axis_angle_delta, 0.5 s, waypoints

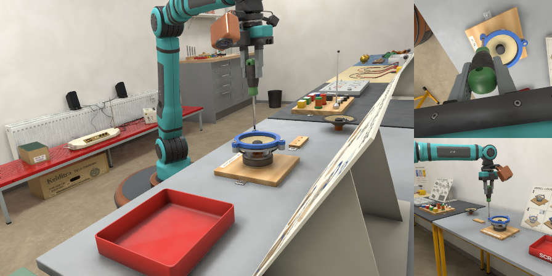R 732 -59 256, 0 1 -100, 98 21 0, 31. Camera 1368 -647 346, -80 53 -30, 57 82 -8

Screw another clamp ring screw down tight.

position: 0.1 0.0 -0.3; rotation: 0.00 0.00 -1.00 41.6; gripper: 2.2
